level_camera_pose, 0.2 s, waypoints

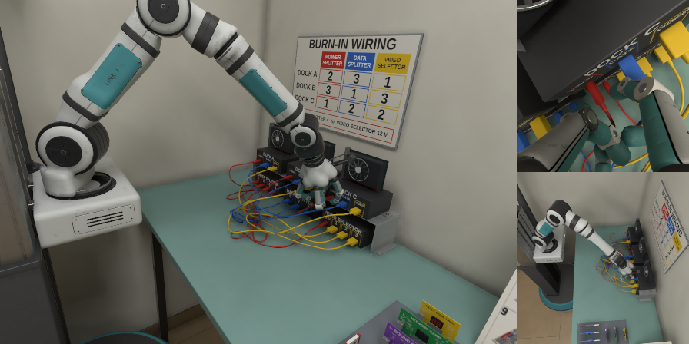R 226 387 805, 40 88 27, -71 48 -51, 39, tips 0 28 100, 21 -4 146, 16 22 108, -16 22 108, -22 -4 146. Base. Camera 1305, 2 36 93, 100 -6 0
R556597451540588527429548449039t500500500i500500500m500500500r500500500l500500500 B500500500

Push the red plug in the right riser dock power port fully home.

R557597451540588527429548449038i501497501l500498500
